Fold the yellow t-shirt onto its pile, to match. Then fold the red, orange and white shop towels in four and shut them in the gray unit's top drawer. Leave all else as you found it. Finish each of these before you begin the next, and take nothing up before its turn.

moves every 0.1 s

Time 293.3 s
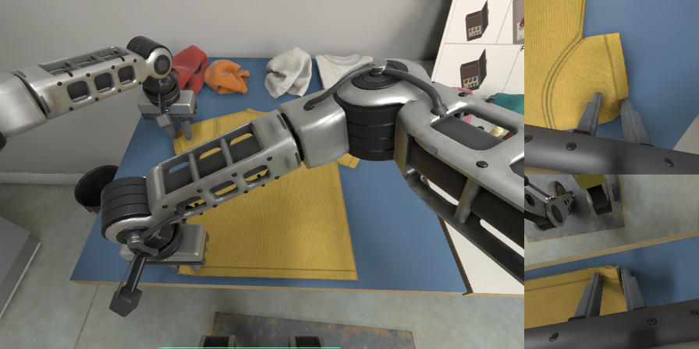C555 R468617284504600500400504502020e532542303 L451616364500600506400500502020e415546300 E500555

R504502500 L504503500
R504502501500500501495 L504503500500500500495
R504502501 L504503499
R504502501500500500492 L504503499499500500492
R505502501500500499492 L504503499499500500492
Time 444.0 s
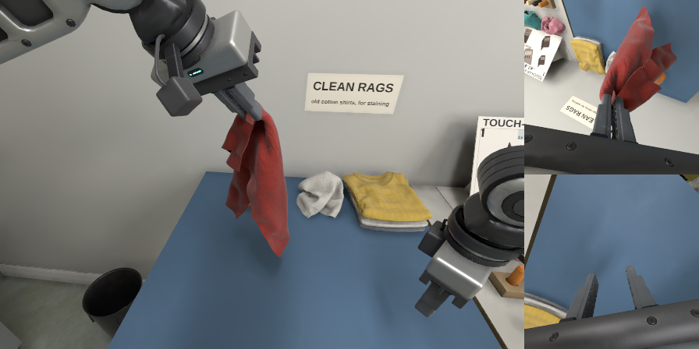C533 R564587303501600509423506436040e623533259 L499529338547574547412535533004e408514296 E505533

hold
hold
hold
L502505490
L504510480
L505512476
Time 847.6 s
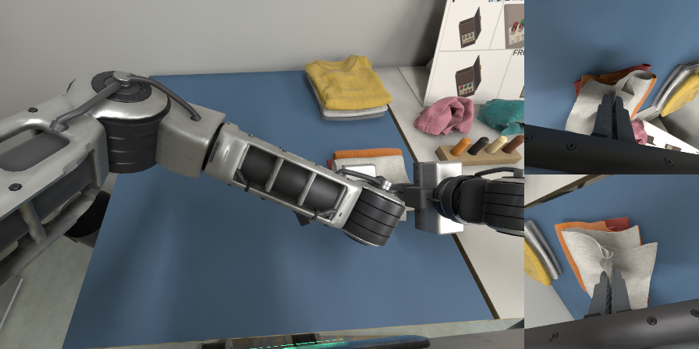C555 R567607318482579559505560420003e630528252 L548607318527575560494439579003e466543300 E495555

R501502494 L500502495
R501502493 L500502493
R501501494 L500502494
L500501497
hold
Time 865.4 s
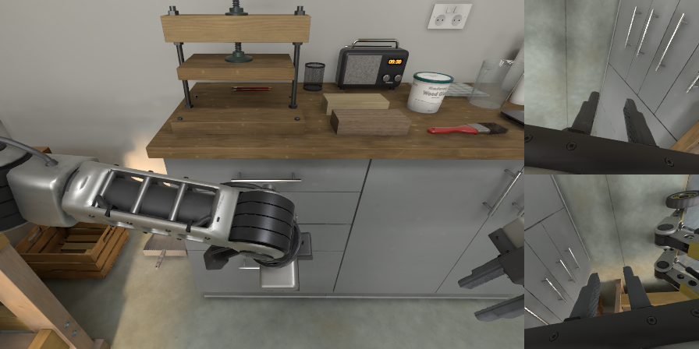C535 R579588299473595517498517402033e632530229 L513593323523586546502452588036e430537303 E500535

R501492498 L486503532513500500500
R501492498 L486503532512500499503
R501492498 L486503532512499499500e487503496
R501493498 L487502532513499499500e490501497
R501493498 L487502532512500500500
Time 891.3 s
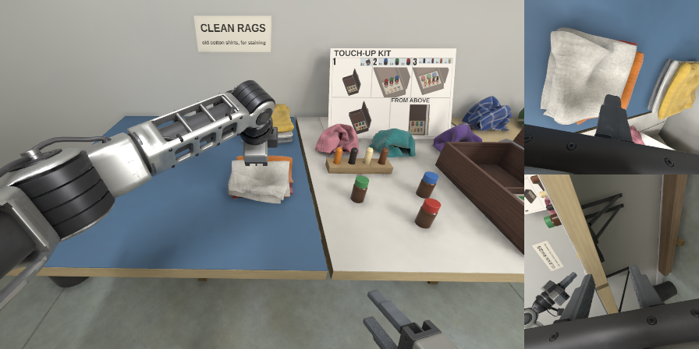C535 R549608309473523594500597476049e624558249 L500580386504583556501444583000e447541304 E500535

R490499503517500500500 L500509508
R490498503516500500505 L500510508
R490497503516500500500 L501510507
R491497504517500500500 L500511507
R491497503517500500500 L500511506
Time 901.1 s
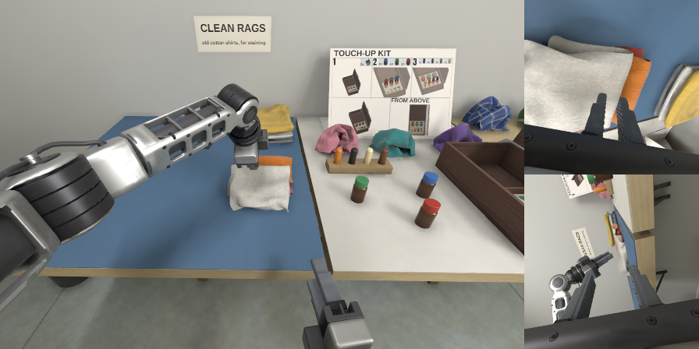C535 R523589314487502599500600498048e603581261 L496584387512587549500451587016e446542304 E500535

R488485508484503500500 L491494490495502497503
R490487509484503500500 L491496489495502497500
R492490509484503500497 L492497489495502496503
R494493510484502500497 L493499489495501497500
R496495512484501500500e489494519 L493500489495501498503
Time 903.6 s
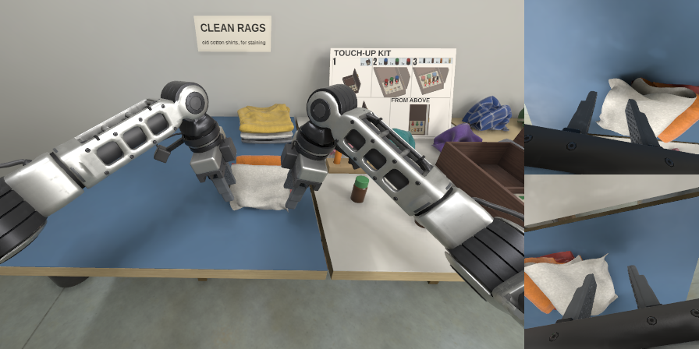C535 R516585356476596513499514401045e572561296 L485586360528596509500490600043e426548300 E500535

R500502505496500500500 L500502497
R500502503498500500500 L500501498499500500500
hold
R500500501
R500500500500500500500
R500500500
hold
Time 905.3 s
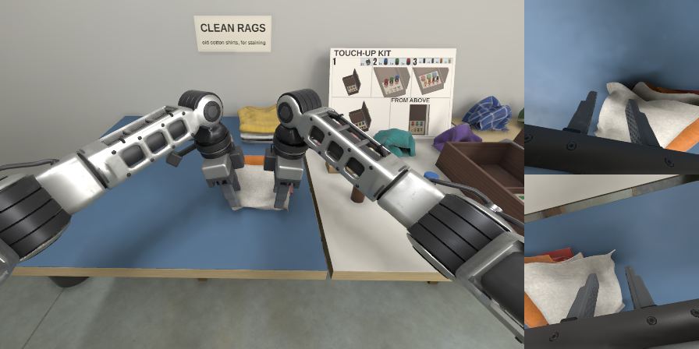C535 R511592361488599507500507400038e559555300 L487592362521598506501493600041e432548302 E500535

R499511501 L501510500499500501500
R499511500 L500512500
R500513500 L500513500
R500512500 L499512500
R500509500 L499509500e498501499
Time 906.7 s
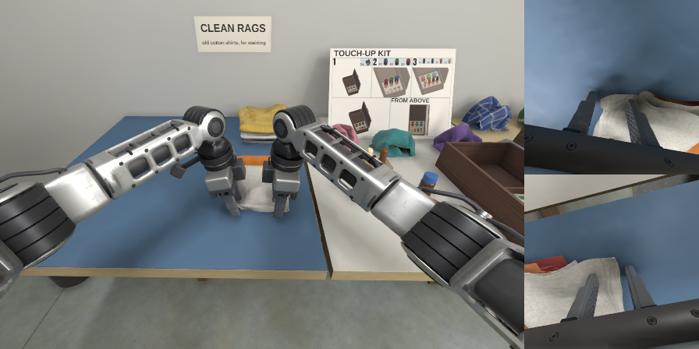C535 R511599361490599507500507400038e558557300 L487599362521598506501493600041e433550301 E500535

hold
R500502501
R500503501
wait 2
R500503502 L500502501
R500503503500500500494 L500502502499500500495
R500503504 L500502503
R500502504501500500494 L500501503500500500493
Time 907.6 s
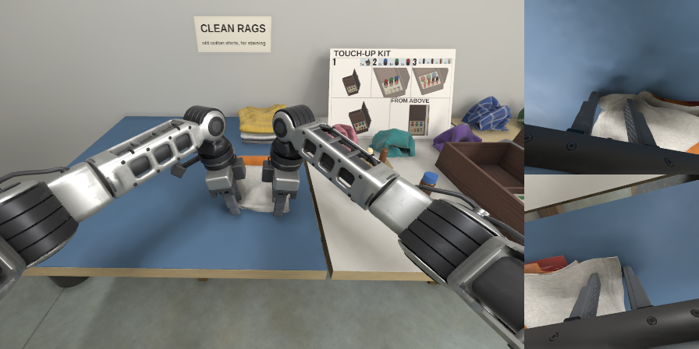C535 R511599362490599506500506400027e557557300 L487599363521598506501494600029e434550302 E500535

R500502505 L500501504
R500502504501500500494 L500502504500500500495
R500502505 L500502504
R500502504500500500495 L500501503499500500494
R501502504 L500502504
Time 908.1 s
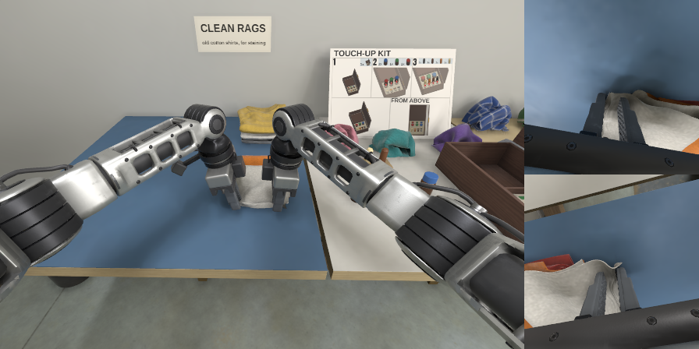C535 R511599364490599507500507400017e556556300 L487598365521598506501494600018e435549302 E500535

R501502503500500500495 L501502503500500500494
R500502503 L500502503
R500503503499500500497 L500502503499500500495
R500503503 L500502504
hold
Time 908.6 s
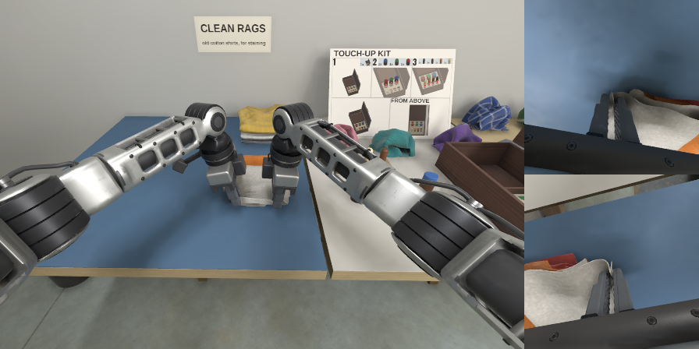C535 R511599365490599506500506400007e554554301 L487598367521598506501494600009e437549303 E500535

R501503502
L500503501
R500503501500500500495 L500503501500500500495
L500503501500500500495
hold
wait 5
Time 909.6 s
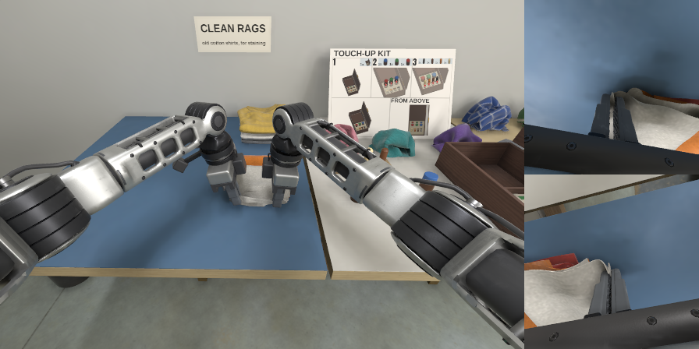C535 R511599365490599507500507400003e554554301 L488598367521598506501493600007e437548303 E500535

R500500502501500500500 L500501501500500500500
R501497503502500501500 L499498503502500500500
R501491505503500501500 L499494504503500500500
R501486506504500501500 L499487505505500499500
R501482507506500501500 L499483507506500499500
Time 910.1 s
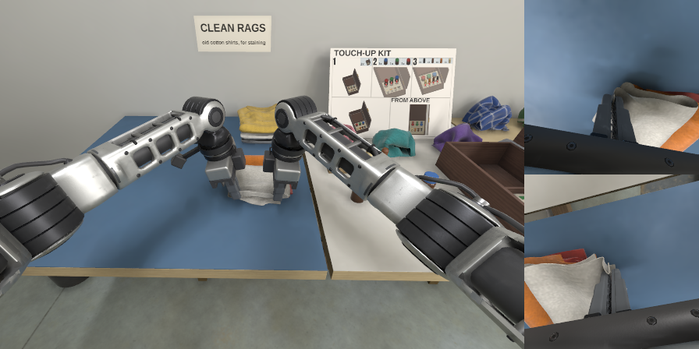C535 R511595367488599512500512401002e556553301 L487594369522597512501488599004e436548302 E500535

R500481508506500501500 L499482508507500499490
R501482508506500501500 L500482507506501498500
R501484507505500501500 L500484506506501498500
R501488505504500501500 L499489505505500499500
R500492503503500501500 L499493504
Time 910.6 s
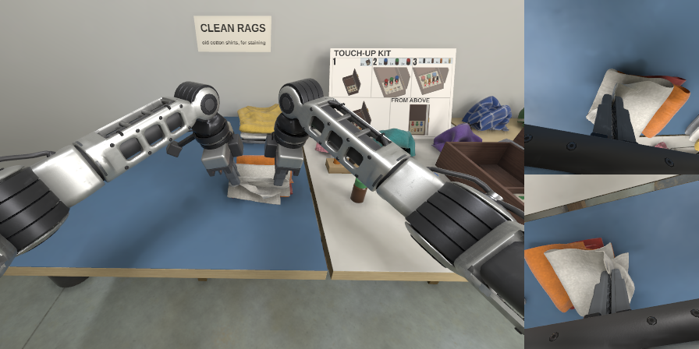C535 R511586371486597521499521402002e558552301 L487587372524595521501478598004e432546302 E500535

L500496502501500500500
hold
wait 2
R501500501501500500500 L499500501501500500500
R501500502502500500500 L499500502502500500500
R500500503503500499500 L499500503503500500500
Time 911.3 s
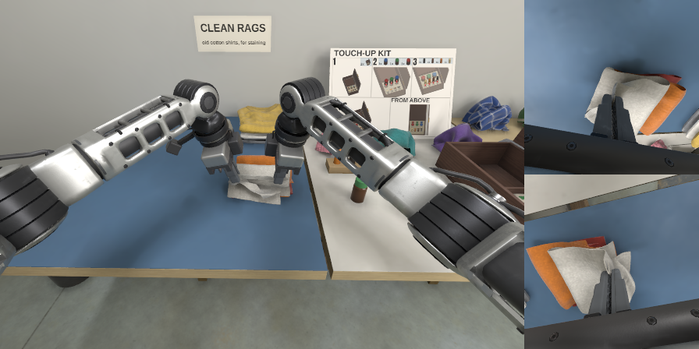C535 R511586371486596523499523403002e559552301 L487586372524594523501476597004e432545302 E500535

R500500504505500499500 L499500504505500500500
R500500505507500500500 L499500506506500499500
R501500506507500500500 L499500506507500499500
R501500507507500500500 L499500507507500499500
R500500507507500500500 L499500507508500500500
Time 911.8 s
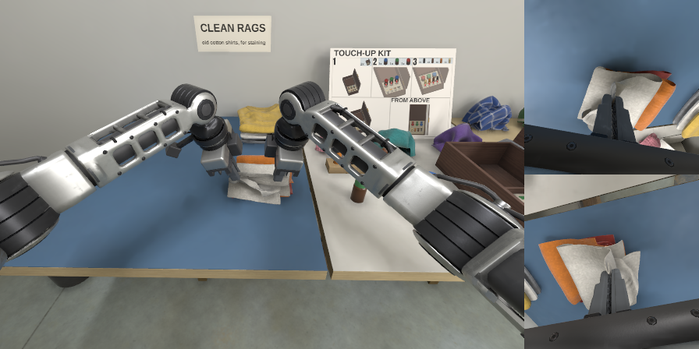C535 R511586374486593534500534406002e561554300 L487586375526591533501466594004e429547301 E500535

R500500507508500499500 L499500507508500500500
R500500507508500499500 L499501507507500500500
R501502507507500500500 L499502508507500500500
R500503508507500500500 L499504508508500500500
R500504507508500500500 L499505507508500500500
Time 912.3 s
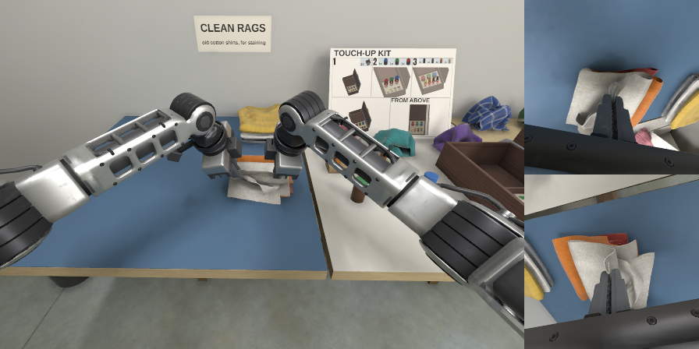C535 R511586378486588546500546411002e563557299 L487586379526586545501453588003e426550300 E500535

R500505505508501500500 L498505505507500500500
R501506500507501500500 L499505500507500500500e490505495
R501506496507500500500 L500505495508500500500e486505494
R501506491506500499500e514510493 L499505491507500500500
R501505489505500499500 L499505489505500500500
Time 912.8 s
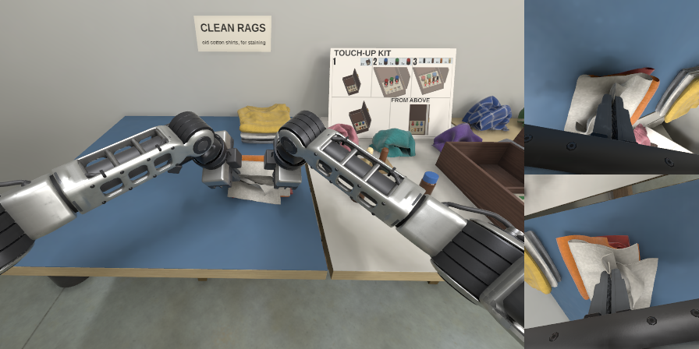C535 R511589377487581557500558418002e568562296 L487589379526579556501442581003e421553297 E500535

R500503491503500500500 L499504490
R500503494 L500503493501500500500
R501502497 L500501497
hold
hold
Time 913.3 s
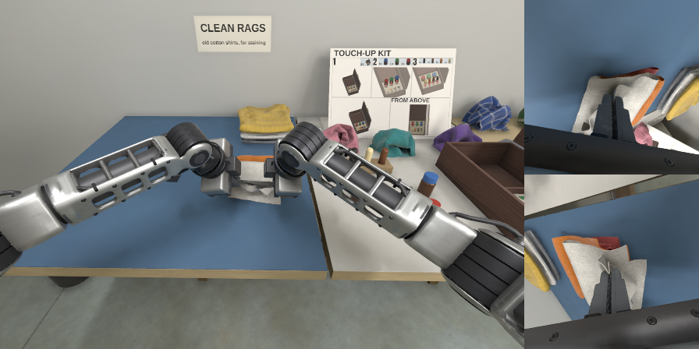C535 R511590374486579559500560420002e571564295 L486590376526577558501440580003e419554296 E500535

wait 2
R500498501501500500510 L499499501500500500510
R500497503501500500516 L499498503501500500515
R500496503 L500497503
R499497502500500500518 L501497502500500500500
R500497499 L501496499
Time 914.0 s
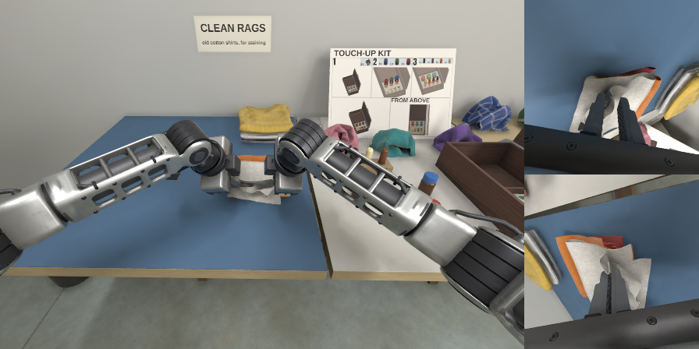C535 R511589375487579560499560420007e570564295 L486589377526577558501440580018e419554296 E500535

R500497495500500500515 L500496496500500500503
R500496492 L500496492
R500495490 L500495490
R500494489499500500500 L500494489499500500500
R499492489498500500504 L499492488498500500504
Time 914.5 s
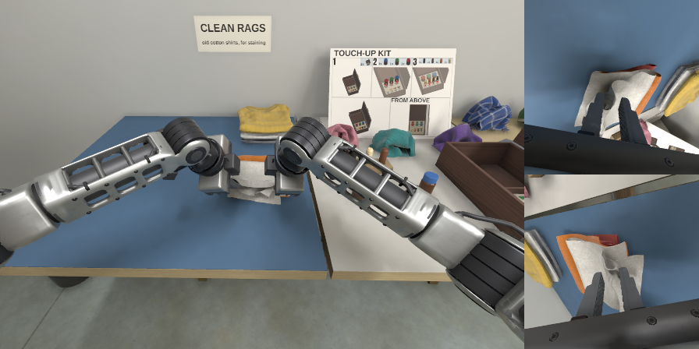C535 R511587371487579560499560420022e572564295 L486587373526577558501440580021e417553295 E500535

R498489489496500500500 L499489488496500500500
R499486489495500500500 L498486489495500500500
R503484489494499501500 L498484491494500500500
R508483491494498503504 L497484493494500500505
R512486494494497504500 L497486497494500500500
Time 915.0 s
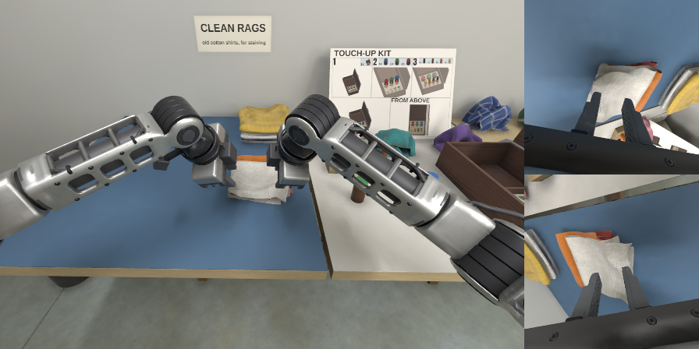C535 R512579365484584552500553415030e574561296 L485579367526582551500447585030e415549296 E500535

R513491495495498504500 L498490500495500500500
R509496497 L499495501
R504499499499499501500
hold
hold
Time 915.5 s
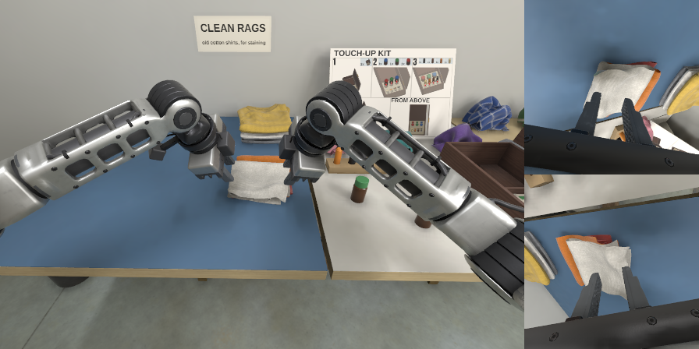C535 R516577364479585548500549413030e577560295 L485577367526584547501451587030e416547297 E500535

R500500497 L501501501
R500501494501501499500 L502501503500500501497
R500502488503501499500 L504501505
R500502483505501499504 L506500508500499502496
R501503476506501499500 L508501512500498502500
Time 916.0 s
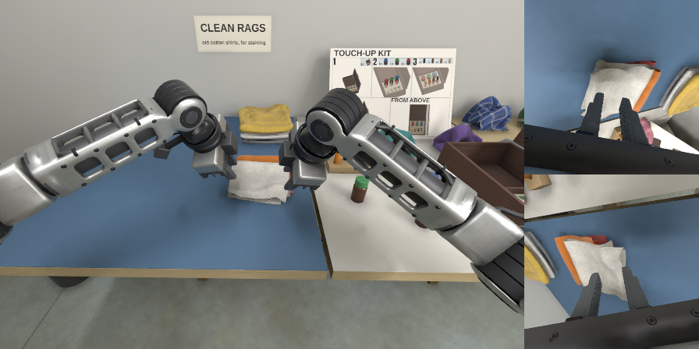C535 R516577359481584552499552415034e580563293 L486577369525585547501451587024e419547298 E500535

R501504471507501498503 L509501514500498503495
R501504466509502498500 L510502516501498503500
R501504464511502498503 L511502517501498504496
R501505465511502498500 L511503517501498504500
R501505468512502498500 L511502516501498504497
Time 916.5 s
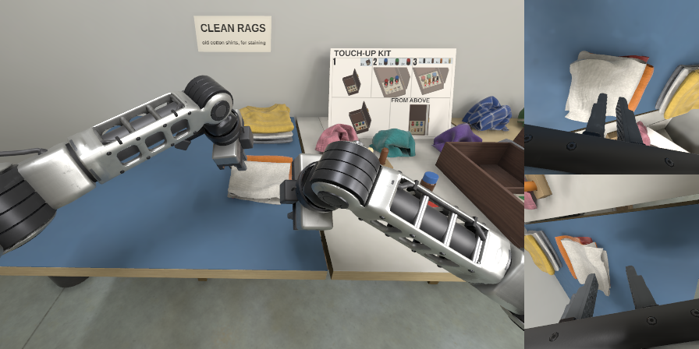C535 R517579342486574566499567425040e587570286 L491578378518586548501451587015e430544302 E500535

R501504471513501498500 L510503514501498504500
R502504473514501498503 L509503513501498503500
R502504475515501499500 L508504512501498503500
R502504477515501499500 L508504512501498503496
R502504479515502499500 L508504511500498503500
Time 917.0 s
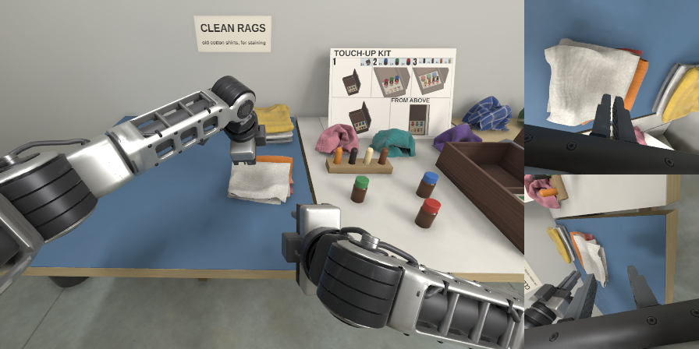C535 R517581327489554583499584445043e591576278 L496580385511586550501450586005e443542304 E500535

R502503480515502499504 L507504510500498503495
R503503482515502499500 L506504509501498503500
R504504485515501499500 L505504508501499503500
R504505488515500499500 L504505507501499502500
R504506489515499500503 L503505506501499502500
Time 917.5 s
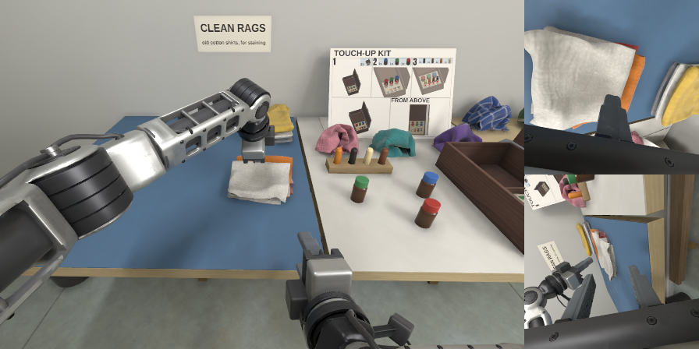C535 R519584318492530595500595470047e594581270 L499583389505586551501449586000e453540304 E500535

R505508490515499500500e513501487 L502505505
R507510491515498500500 L502505504
R509512493515497500500 L502506504
R510514493515497500503 L502507504
R511514494515497500500 L502507503
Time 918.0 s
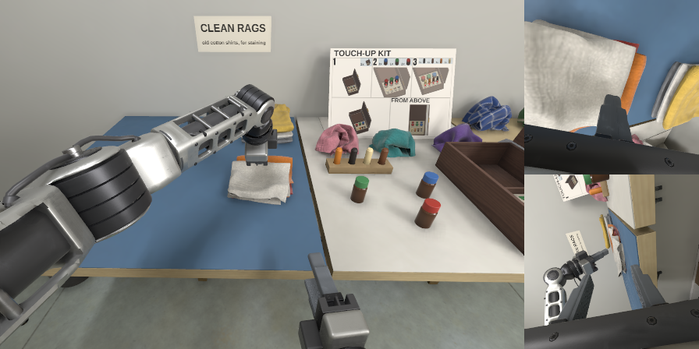C535 R523589314488503599500600497053e601581263 L500586392503586551501449586000e459540303 E500535

R511514495515497500500 L501507503
R512514497515497500500 L500507502
R513515499515496500503 L501508501
R514514500514496499500 L501509500
R515514500513495498500 L500509500
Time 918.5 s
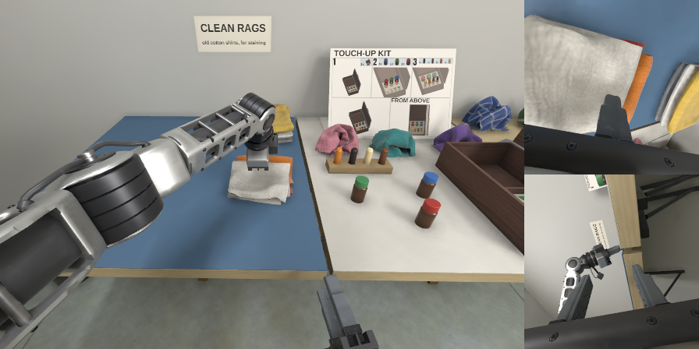C535 R529597312481476595500597525056e605580258 L501590393504586551501449586000e462541303 E500535

R515513500512495498500e503496502 L499508500
R514511501511496499500 L500507500
R511508501508497499500 L500506500
R509506501506498499500 L500505500
R506505501504499500500 L500503500
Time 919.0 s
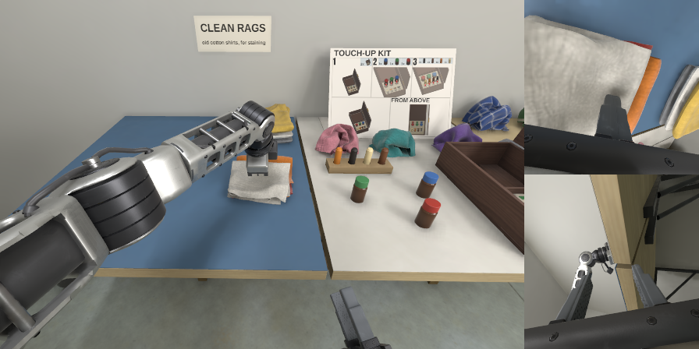C535 R536602312474460588500591542056e606579259 L501593393504586551501449586000e462543302 E500535

R503503501502500500500 L500502500
R502501500501500500500 L500501500
hold
hold
hold
L500501500
